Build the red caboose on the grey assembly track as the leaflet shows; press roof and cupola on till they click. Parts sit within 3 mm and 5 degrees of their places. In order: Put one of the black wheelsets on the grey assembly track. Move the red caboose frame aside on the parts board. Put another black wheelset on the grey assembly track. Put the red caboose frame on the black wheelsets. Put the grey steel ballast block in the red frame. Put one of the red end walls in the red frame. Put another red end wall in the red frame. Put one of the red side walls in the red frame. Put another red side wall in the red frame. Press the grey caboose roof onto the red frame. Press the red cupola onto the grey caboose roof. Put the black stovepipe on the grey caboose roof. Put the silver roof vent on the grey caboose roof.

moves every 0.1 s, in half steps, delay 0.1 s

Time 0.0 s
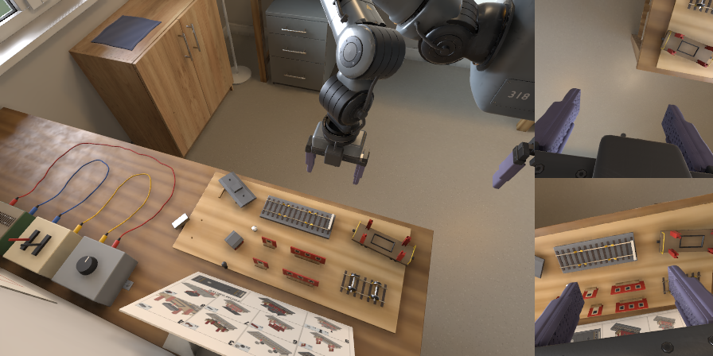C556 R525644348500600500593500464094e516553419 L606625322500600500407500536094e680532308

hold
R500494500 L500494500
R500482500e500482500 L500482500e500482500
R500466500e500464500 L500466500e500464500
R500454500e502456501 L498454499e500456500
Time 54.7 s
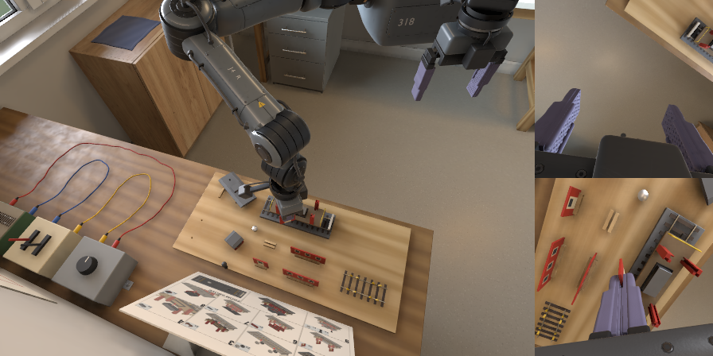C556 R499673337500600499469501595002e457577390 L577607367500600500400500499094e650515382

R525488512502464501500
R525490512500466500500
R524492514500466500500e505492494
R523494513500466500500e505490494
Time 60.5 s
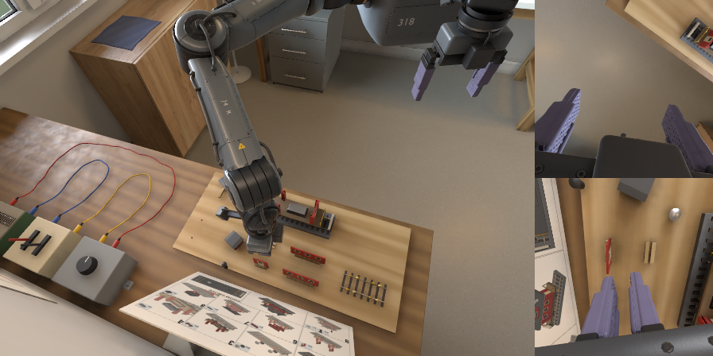C556 R483682318500600500519500598017e463582382 L577607367500600500400500499094e650515382

R478528481500528500500
R486526487500516500500
R494520495498508499500
hold
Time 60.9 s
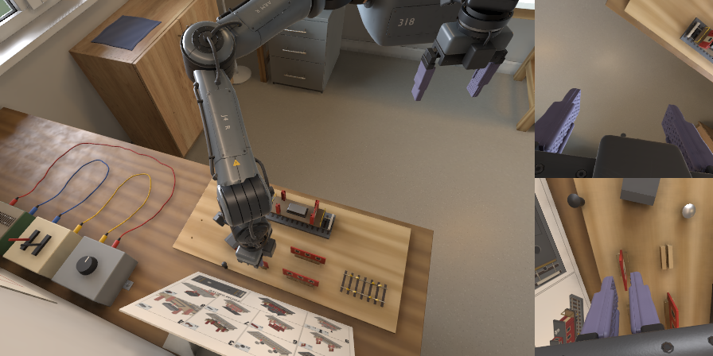C556 R479688315500600500536500593017e465585379 L577607367500600500400500499094e650515382

hold
R500500500
Re501494498
hold
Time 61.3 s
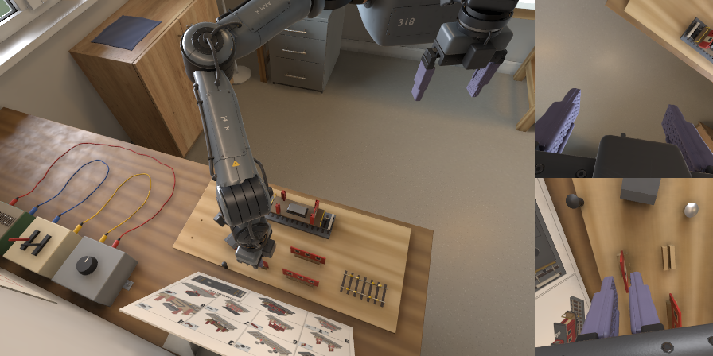C556 R479688315500600499537500593017e465586379 L577607367500600500400500499094e650515382

hold
R500514500
R499528502502500501500
R499532502
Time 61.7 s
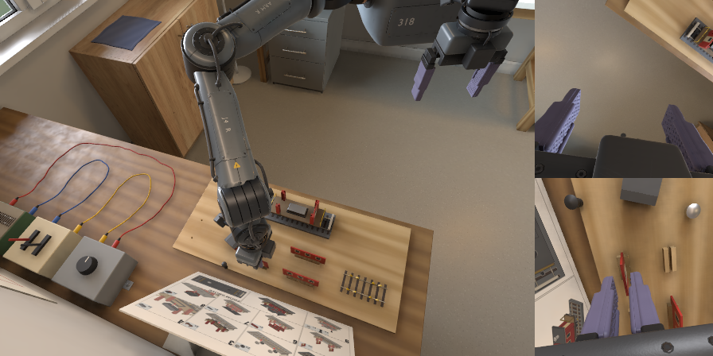C556 R479691315500600500537500593017e465586379 L577607367500600500400500499094e650515382

R500528500
R500516500
R500506500
hold
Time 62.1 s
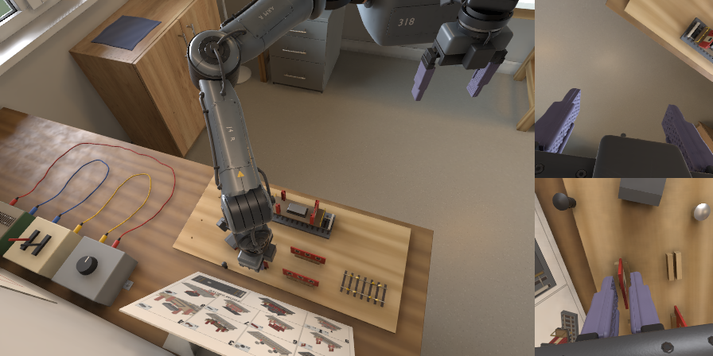C556 R479695315500600500537500593017e467589377 L577607367500600500400500499094e650515382

R500500500500498500483
hold
hold
hold
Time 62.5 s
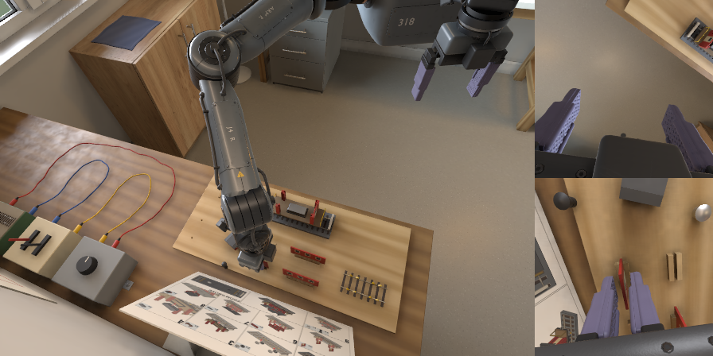C556 R479696315500600500536500593017e467589377 L577607367500600500400500499094e650515382

hold
hold
hold
hold
R500476500
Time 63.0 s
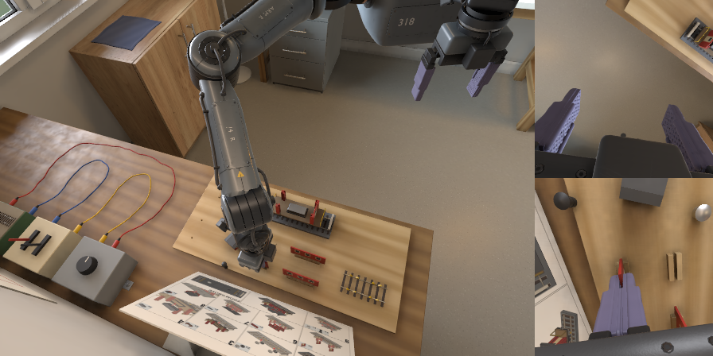C556 R479695315500600500536500593002e467589377 L577607367500600500400500499094e650515382

R501450503500498500500
R505440513500486500500
R508444524500472500500
R510454529500466500500
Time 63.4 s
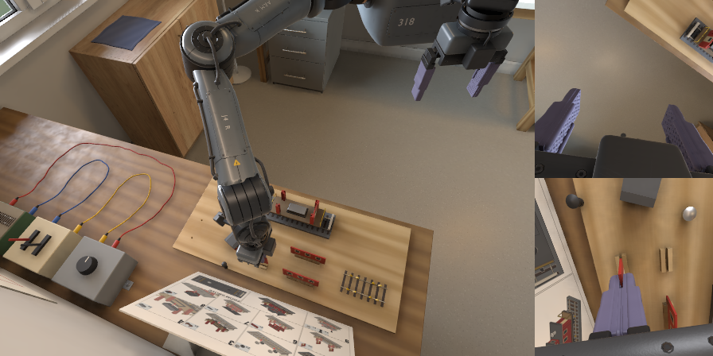C556 R480687316500600500531500595002e464584380 L577607367500600500400500499094e650515382

R509464531500466500500
R511472532500466500500e482478523 Le500500500
R511478532502464501500
R510480529500466500500
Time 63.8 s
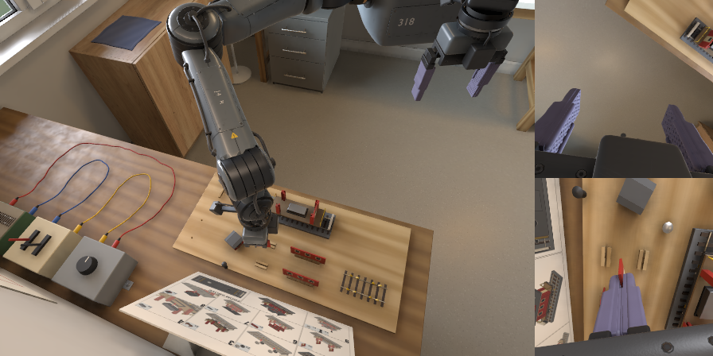C556 R482678323500600499505501600002e459579387 L577607367500600500400500499094e650515382

R510482529500466500500
R511484532500466500500
R511486532501464498500
R509486531502464501500
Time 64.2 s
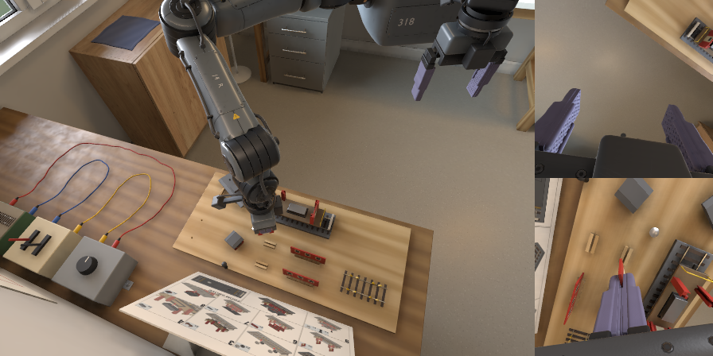C556 R484674330499600499478501598002e456577392 L577607367500600500400500499094e650515382

R510486529502466501500
R512490530500466500500
R511492532500466500500
R511490532500466500500
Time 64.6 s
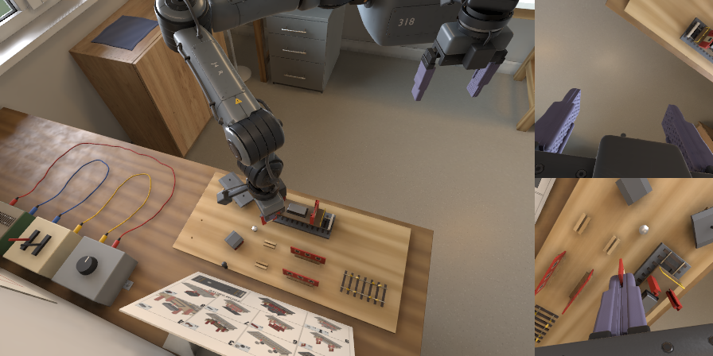C556 R487671337499600500452500588002e453577396 L577607367500600500400500499094e650515382

R510490529501464498500
R510494529501466498500
R512496530500466500500e495496515
R511496532500464500500e495492515
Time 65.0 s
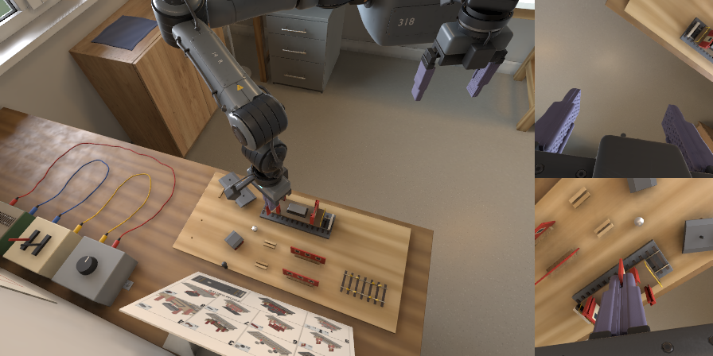C556 R489669344500600500431500572002e451577401 L577607367500600500400500499094e650515382

R511498532500464500500e494500517
R509502531500466500500e494504517
R510506529502468501500
R509510522500474500500
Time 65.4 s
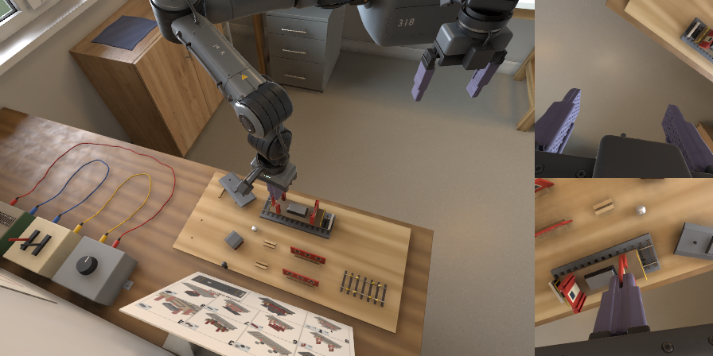C556 R492669351500600499414500550002e449576405 L577608367500600500400500499094e650515382

R507516517500480500500
R502512510
R501504503
R500500500500500500500
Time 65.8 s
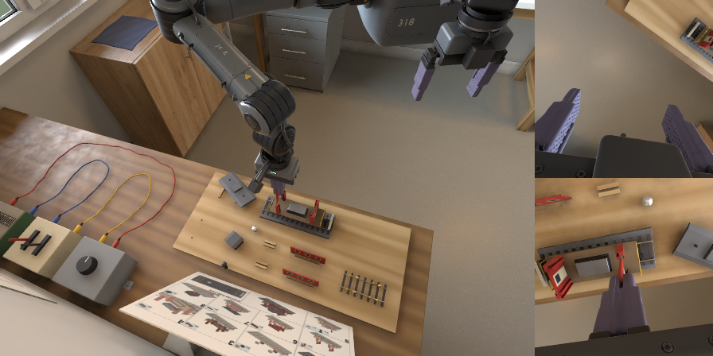C556 R493671355499600500407500537002e449577406 L577607367500600500400500499094e650515382

hold
hold
R499508502
R499516502501498498500
R500516500
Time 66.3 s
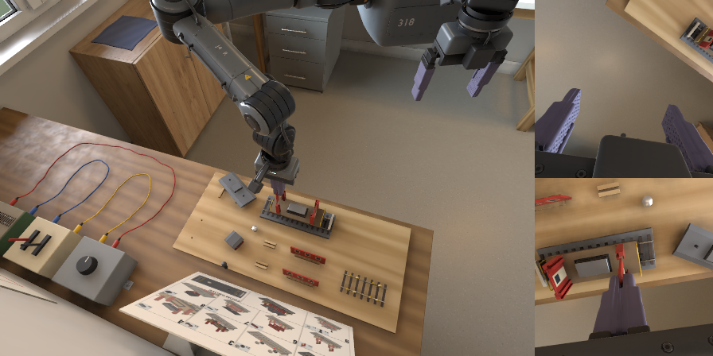C556 R493672355499600500407500536002e449577406 L577607367500600500400500499094e650515382

R500514500
hold
R500502500
hold
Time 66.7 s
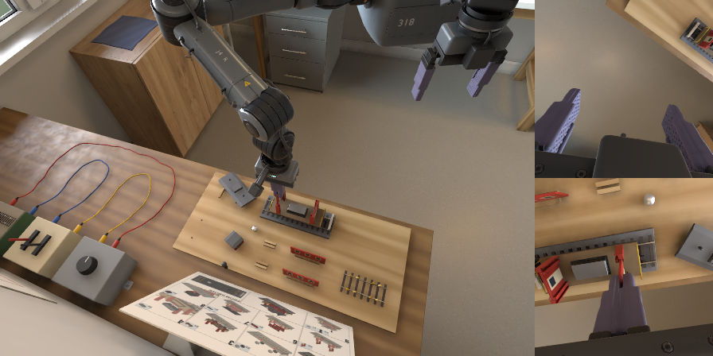C556 R493675355500600500407500536002e449578406 L577607367500600500400500499094e650515382

hold
hold
R500520500
R500540500
R500546500
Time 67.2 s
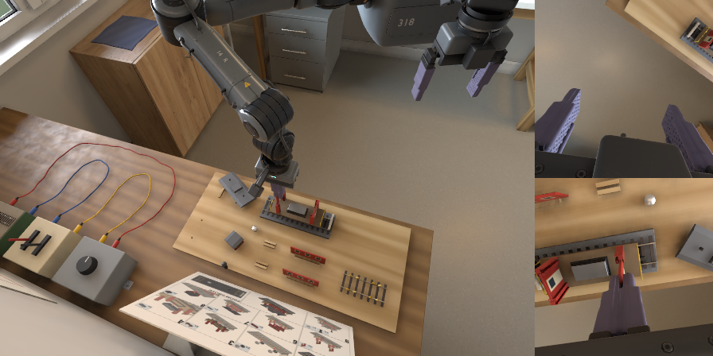C556 R493677355500600500407500536002e449579405 L577607367500600500400500499094e650515382

R500540500498500499510
R500524500
hold
hold
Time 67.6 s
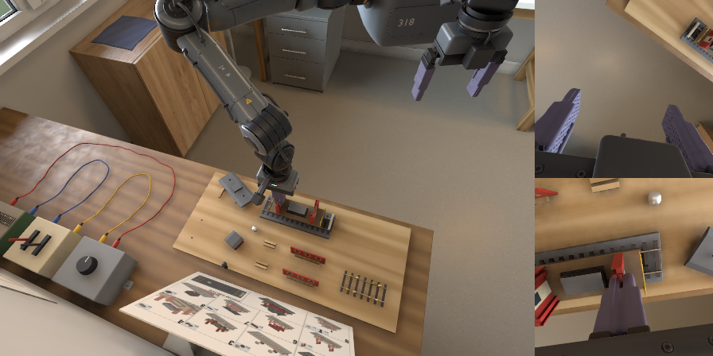C556 R493685355500600500407501536002e450581403 L577607367500600500400500499094e650515382

hold
hold
R500500500
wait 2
R502478496500504500500
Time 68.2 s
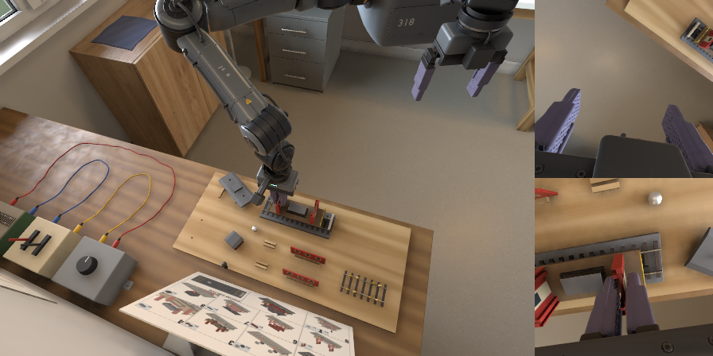C556 R493685355501600499407501536012e450581403 L577607367500600500400500499094e650515382

R503458493502510501500
R508464484502522501500
R512478475500532500500
R514488471500536500500e514486471
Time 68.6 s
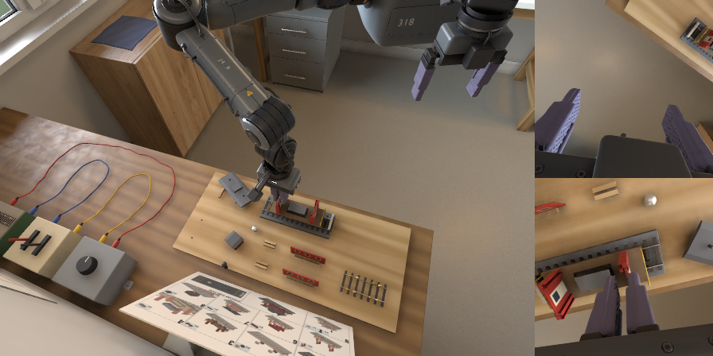C556 R495678352500600500412500547012e450579403 L577607367500600500400500499094e650515382

R515492469500536500505
R515496469500536500500
R515500474500536500500
R514500471500536500500
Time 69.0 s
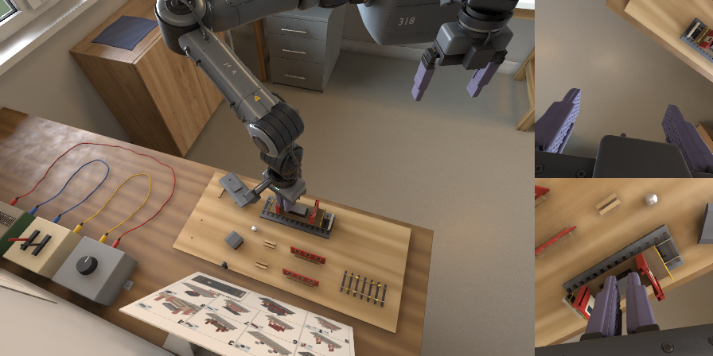C556 R498677346500600500429500570012e453578396 L577607367500600500400500499094e650515382

R514500471500536500500
R514502471500536500500
R514504471500536500500
R513504473500536500500
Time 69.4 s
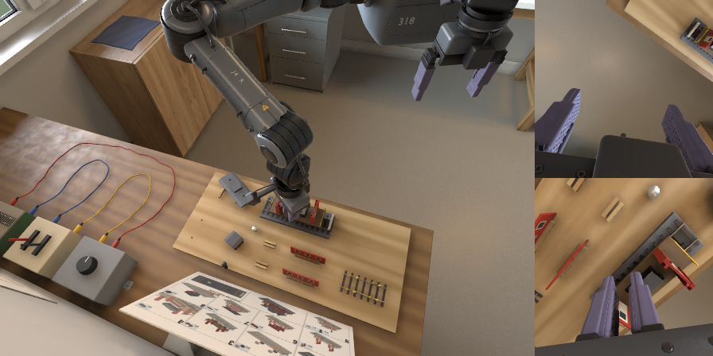C556 R501677339500600500451500587017e457578390 L577607367500600500400500499094e650515382

R513506473500536500500
R514506471500536500500
R514506471500536500500
R514508471500536500500e519500474
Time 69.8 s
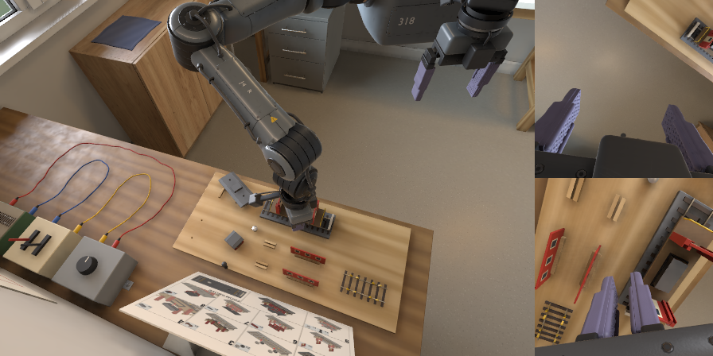C556 R504678333500600500477500597017e460579385 L577607367500600500400500499094e650515382

R514510471500536500500
R514510471500536500500
R513514473500536500500
R514516471500536500500
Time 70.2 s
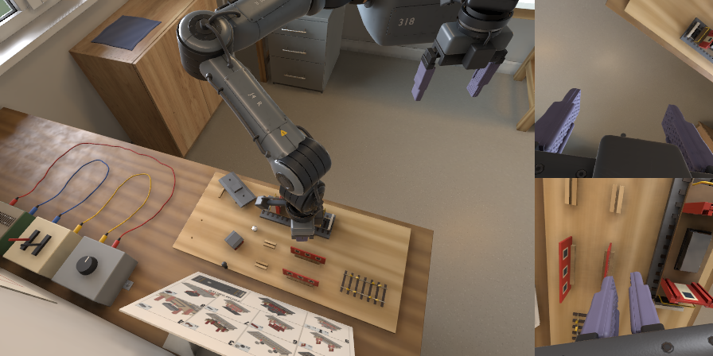C556 R507681327500600500506500600017e465580379 L577607367500600500400500499094e650515382

R513520473500536500500
R512524475499530502500
R510526480499524502500
R508520488498516499500
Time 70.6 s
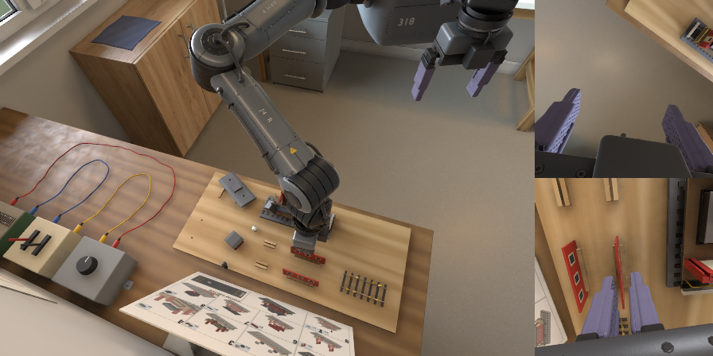C556 R510686321500600500531500595017e470584374 L577607367500600500400500499094e650515382

R503516495500508500500
R499510497
hold
hold
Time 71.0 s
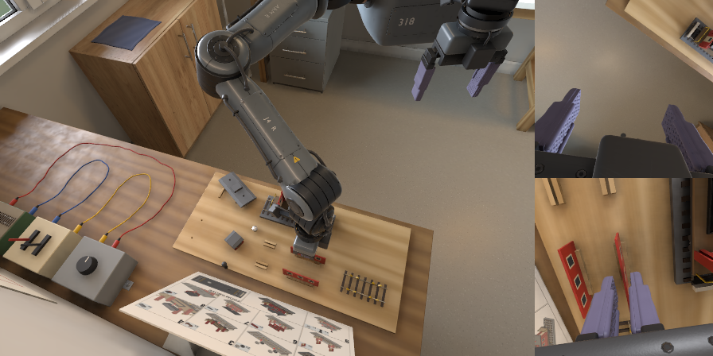C556 R510689319500600500536500593017e472586372 L577607367500600500400500499094e650515382

hold
hold
R483508507
R467520513498502499500
R475532510
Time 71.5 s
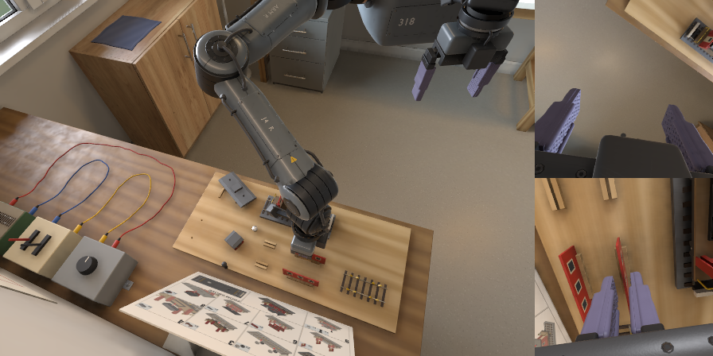C556 R508690320500600500536500593017e471587373 L577607367500600500400500499094e650515382

R494534504
R501522498e508504493
R498506499
hold
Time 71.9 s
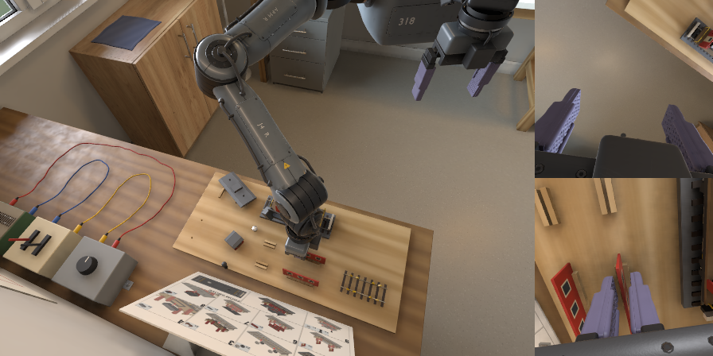C556 R506696321500600500537500593017e471589374 L577607367500600500400500499094e650515382

R502500501500500500483
hold
hold
hold
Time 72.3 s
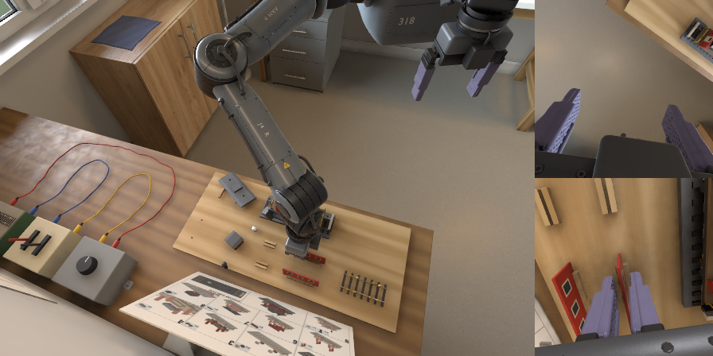C556 R506696321500600500537500593014e471589374 L577607367500600500400500499094e650515382

hold
hold
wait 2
R500478500
R499454502
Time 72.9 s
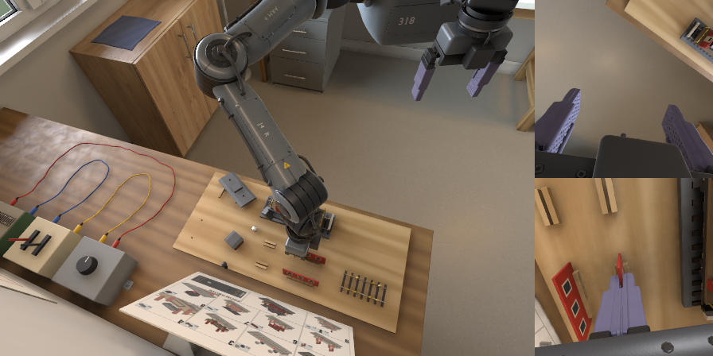C556 R506696321500600500537500593002e471589374 L577607367500600500400500499094e650515382

R496436513
R496426527
R495426542
R492434558
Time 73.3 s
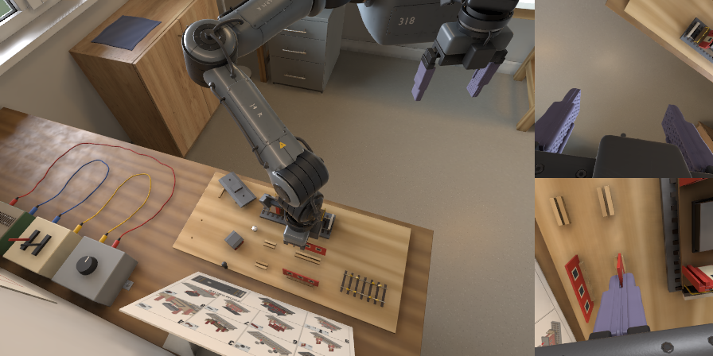C556 R505682324500600499537501593002e466583378 L577607367500600500400500499094e650515382

R490448571
R490464575503498499500
R492488563
R495508542e485498526
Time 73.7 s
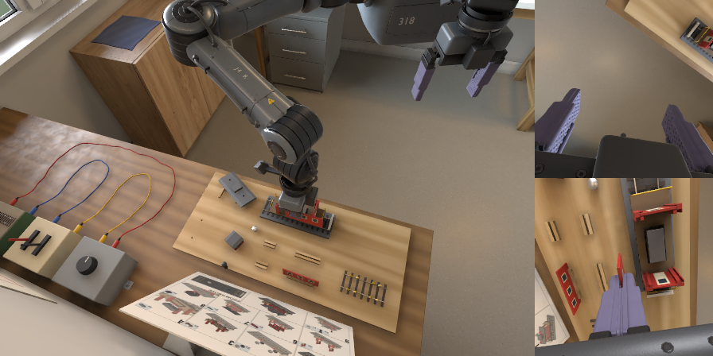C556 R504670339500600499536501593002e457579390 L577607367500600500400500499094e650515382

R498512521
hold
hold
R500500500
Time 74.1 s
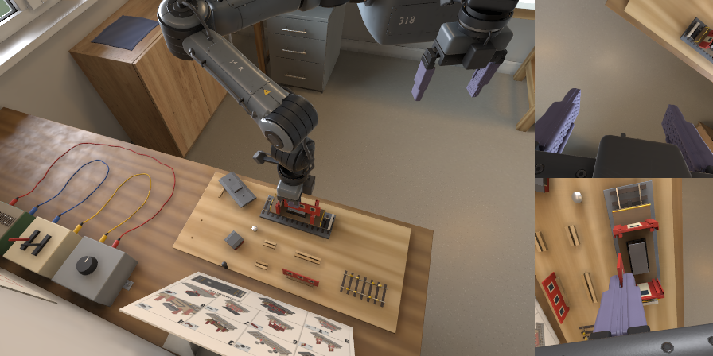C556 R503671345500600500536500593002e455579394 L577607367500600500400500499094e650514382

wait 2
R488500506
R476502508
R478502509
R487500505
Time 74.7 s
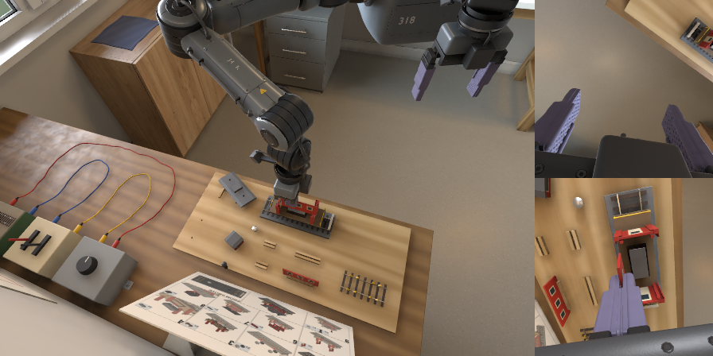C556 R500672346500600500536500593002e453579396 L577607367500600500400500499094e650514382

R495500502
hold
hold
hold
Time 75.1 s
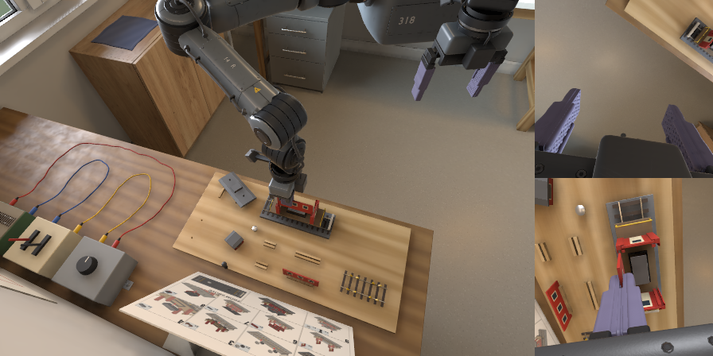C556 R499672347500600500536500593002e453579398 L577607367500600500400500499094e650514382

R500508500498500499500
R498514499
R497516501
R500514500
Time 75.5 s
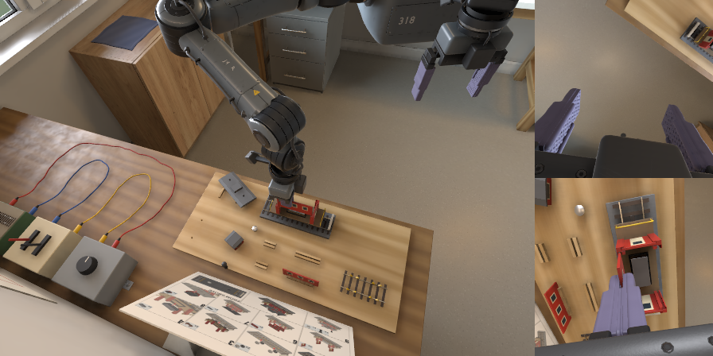C556 R498674347501600499536500593002e452580398 L577607367500600500400500499094e650514382

hold
hold
hold
R500520500
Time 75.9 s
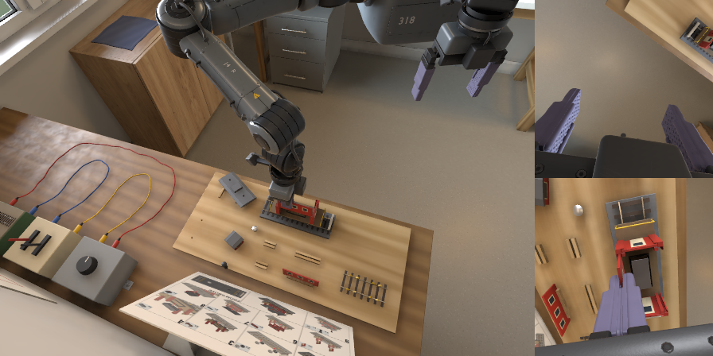C556 R498675347501600499536500593002e453580398 L577607367500600500400500499094e650514382

R500540500
R500546500
R500542500500500500510
R500524500
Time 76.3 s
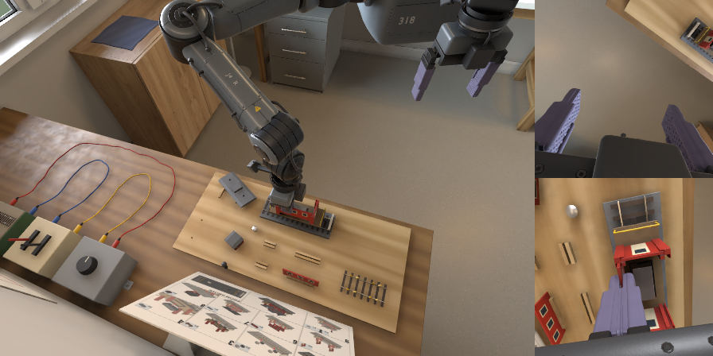C556 R498683347501600500536500593002e453583396 L577607367500600500400500499094e650514382

hold
R500504500
hold
hold
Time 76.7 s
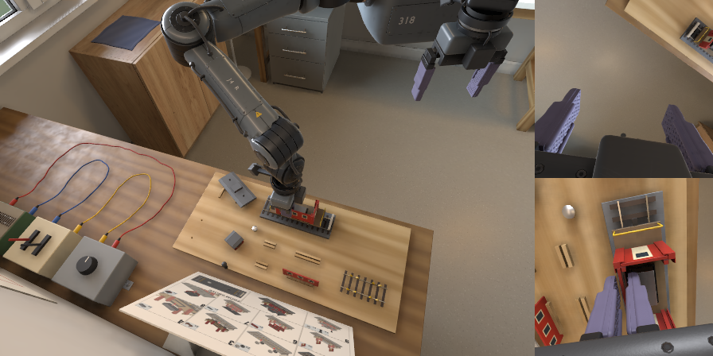C556 R498686347501600500536500593012e454584395 L577607367500600500400500499094e650514382

R500498500
hold
hold
hold
R500478500
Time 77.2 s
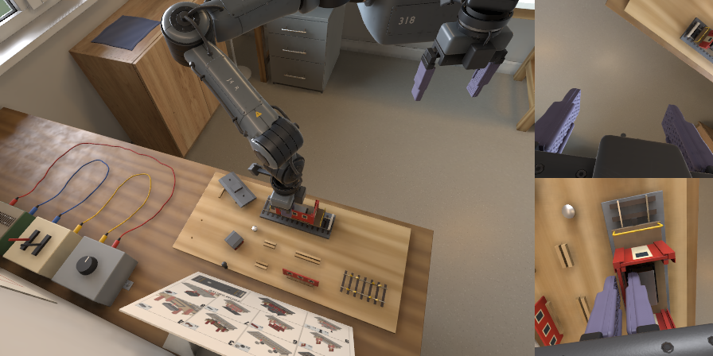C556 R498685347501600499536500593012e454584395 L577607367500600500400500499094e650514382

R501458494
R504452469
R509460444500500500505e521478461 Le500502500
R513478422
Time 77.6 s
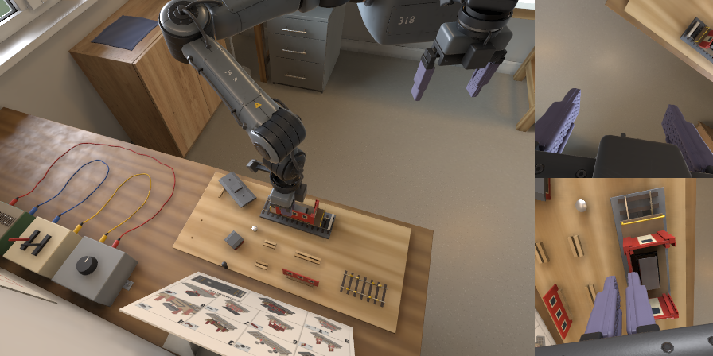C556 R499677342501600499536500593012e454582395 L577607367500600500400500499094e650514382

R514496411
R515510409
R515520409
R515530414499502502500
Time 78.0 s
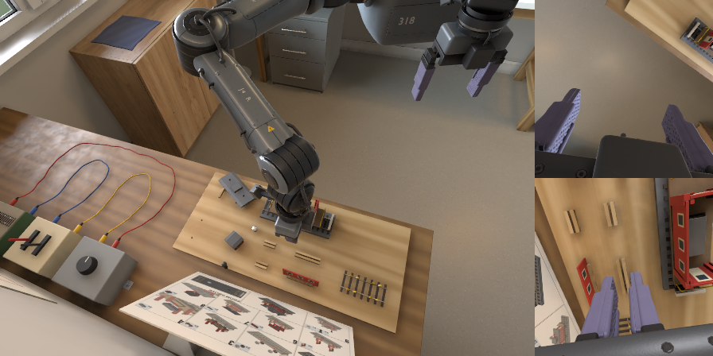C556 R502677322501600500536500593017e463580381 L577607367500600500400500499094e650515382

R512536419
R510540438e555514455
R507538459e542512469
R502530479e523514484
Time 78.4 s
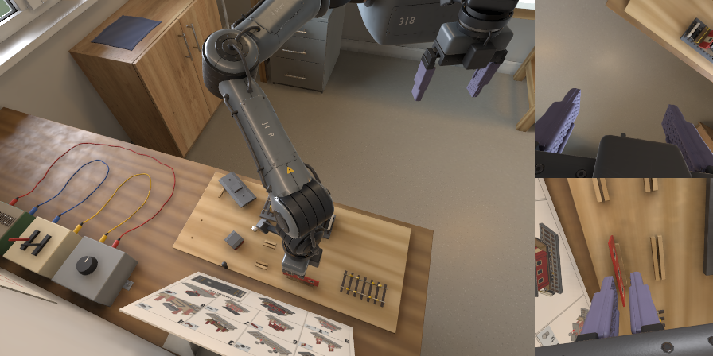C556 R504685307500600500537500593017e476584369 L577607367500600500400500499094e650515382

R501520494500500500500e510512494
hold
R498502499
hold
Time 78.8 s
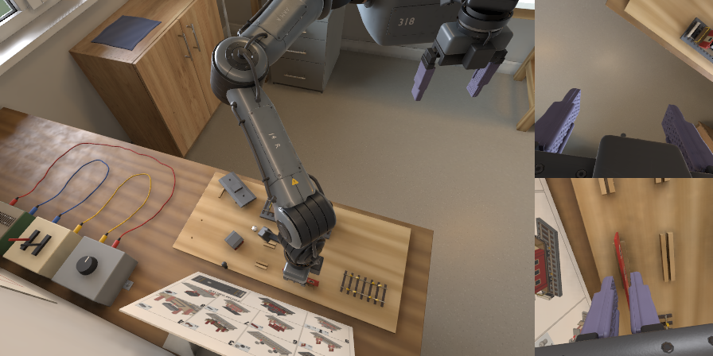C556 R505688305500600500537500593017e480586366 L577607367500600500400500499094e650515382

hold
R499514502
R499528502
R499532502
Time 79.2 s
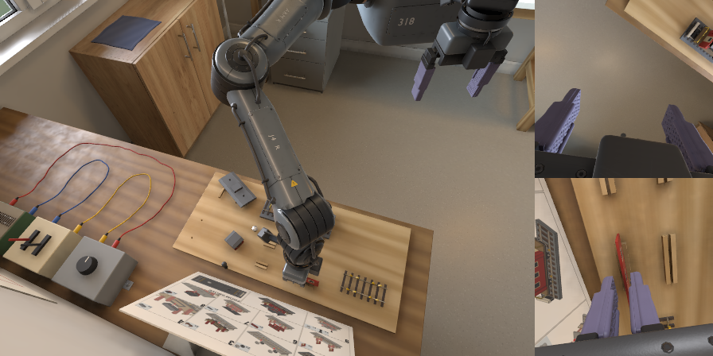C556 R504691305500600500537500593017e480587366 L577607367500600500400500499094e650515382

R501528498
R501516498
hold
R500500500
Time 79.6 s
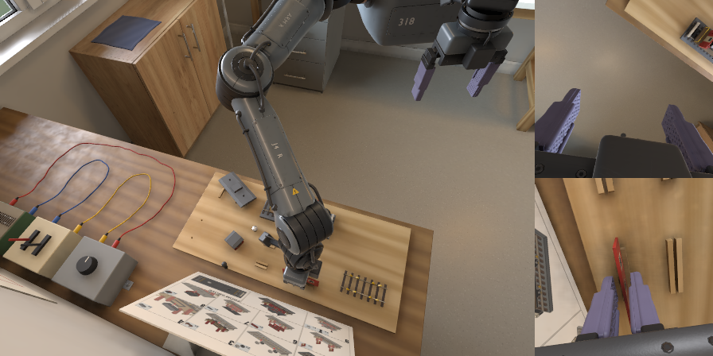C556 R504695305500600500537500593017e482590365 L577607367500600500400500499094e650515382

R500500500500500500483
R500500500
hold
hold
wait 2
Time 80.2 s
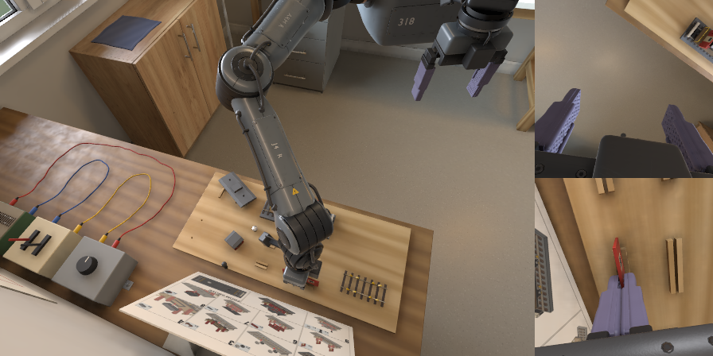C556 R504696305500600500537500593002e482590365 L577607367500600500400500499094e650515382

hold
hold
R500478500
R500452504
R500436522
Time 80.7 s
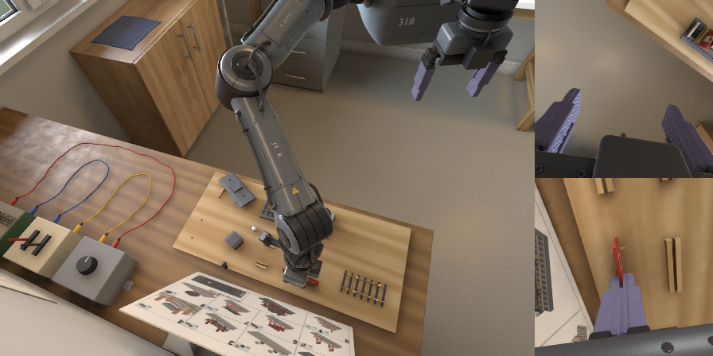C556 R504694305500600500537500593002e481589366 L577607367500600500400500499094e650515382

R501432545
R503438563
R503448577502498501500
R503458586e449476551
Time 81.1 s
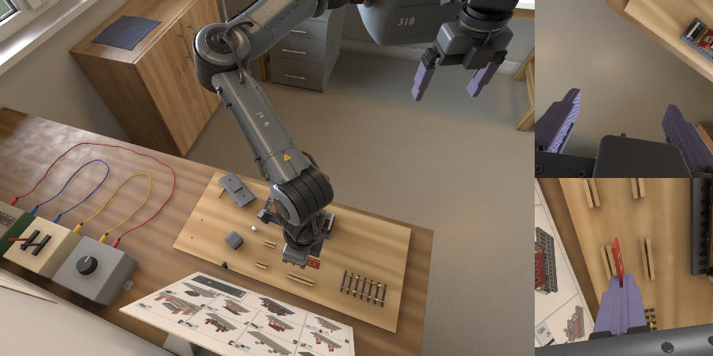C556 R505679314500600499537501593002e471582373 L577607367500600500400500499094e650515382

R503464590e450476553
R504472593
R506478594e461486552
R505486596e463484553
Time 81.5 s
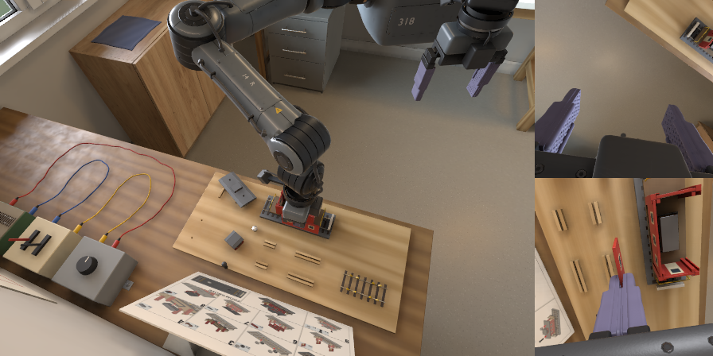C556 R506671333500600499536501593002e460578385 L577607367500600500400500499094e650515382

R504496593e466498552
R504510575e474508541
R503518548e484506523
R502512523
